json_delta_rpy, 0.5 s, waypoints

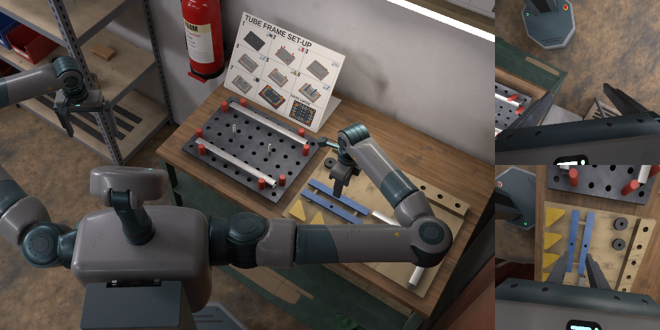R 360 -536 126, 0 0 -100, 81 -59 0, 41. L 524 236 238, 0 0 -100, 0 100 0, 128. Base. Camera -490 -259 1510, 57 1 -82, -2 -100 -2

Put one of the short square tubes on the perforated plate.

{"right": {"position": {"x": -71.3, "y": -145.3, "z": -11.7}, "rotation": {"roll": -0.4, "pitch": 0.0, "yaw": 0.0}}, "left": {"position": {"x": 0.1, "y": 0.0, "z": 0.0}}}
